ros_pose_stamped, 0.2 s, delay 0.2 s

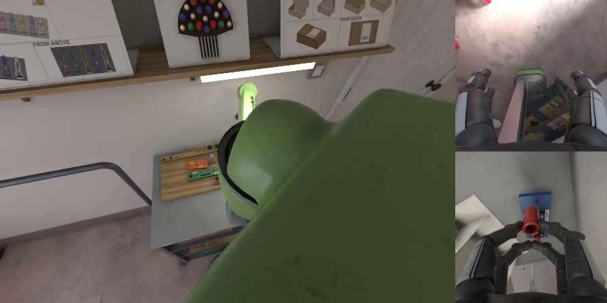R 256 -713 1001, -29 -9 -95, 33 -94 -1, 20, tips 18 -18 146, 18 18 146, -18 6 142, -18 -5 142. L 48 570 1059, 0 0 -100, 100 -9 0, 126, tips 18 74 147, 18 -74 147, -18 -74 147, -18 74 147. Base. Head -60 52. Camera 69 -67 1662, 31 -54 -78, -87 -50 0
right_pose: {position: {x: 0.2565, y: -0.7134, z: 1.0012}, orientation: {x: 0.974, y: 0.168, z: -0.153, w: 0.021}}
right_gripper: {position: 0.0201}
right_thumb: {thumb_x: 0.0182, thumb_y: -0.0177, thumb_z: 0.1463}
right_index: {index_x: 0.0184, index_y: 0.0184, index_z: 0.1458}
right_middle: {middle_x: -0.0184, middle_y: 0.0061, middle_z: 0.1420}
right_ring: {ring_x: -0.0184, ring_y: -0.0053, ring_z: 0.1422}
left_pose: {position: {x: 0.0475, y: 0.5696, z: 1.0593}, orientation: {x: 0.739, y: 0.674, z: -0.003, w: 0.001}}
left_gripper: {position: 0.1261}
left_thumb: {thumb_x: 0.0184, thumb_y: 0.0740, thumb_z: 0.1466}
left_index: {index_x: 0.0184, index_y: -0.0741, index_z: 0.1465}
left_middle: {middle_x: -0.0184, middle_y: -0.0741, middle_z: 0.1465}
left_ring: {ring_x: -0.0184, ring_y: 0.0741, ring_z: 0.1465}
base: {forward: 0.0000, left: 0.0000, turn_left: 0.000}
head: {pan: -1.049, tilt: 0.901}

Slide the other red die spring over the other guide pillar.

right_pose: {position: {x: 0.2353, y: -0.7321, z: 1.0046}, orientation: {x: 0.984, y: 0.090, z: -0.153, w: 0.009}}
right_gripper: {position: 0.0051}
right_thumb: {thumb_x: 0.0182, thumb_y: -0.0014, thumb_z: 0.1399}
right_index: {index_x: 0.0184, index_y: -0.0038, index_z: 0.1366}
right_middle: {middle_x: -0.0184, middle_y: -0.0034, middle_z: 0.1376}
right_ring: {ring_x: -0.0184, ring_y: 0.0042, ring_z: 0.1377}
left_pose: {position: {x: 0.0473, y: 0.5695, z: 1.0594}, orientation: {x: 0.739, y: 0.674, z: -0.003, w: 0.000}}
base: {forward: 0.0002, left: 0.0001, turn_left: 0.000}
head: {pan: -1.051, tilt: 0.901}
